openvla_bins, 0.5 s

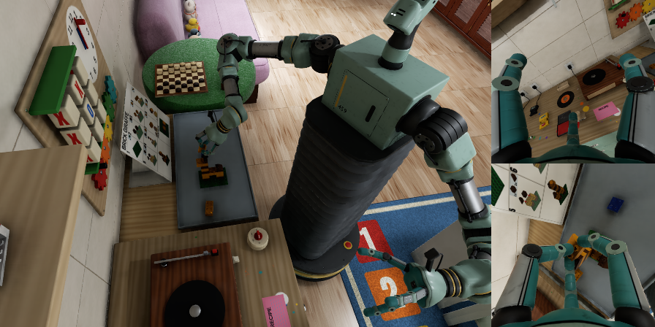R -178 -71 1223, -59 46 66, 81 38 46, 17, tips 0 -8 139, 20 4 144, -21 5 144. L 292 283 661, -100 6 0, -5 -82 57, 142, tips 0 82 147, 71 -41 147, -71 -41 147. Base. Camera 1138, 3 -60 -80

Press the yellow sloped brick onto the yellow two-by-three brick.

118 152 121 129 111 104 3 128 128 129 128 129 128 128 128 128 128 128 128 128 128 128 255 128 128 128 128 128 128 128 128 128 128 128 128
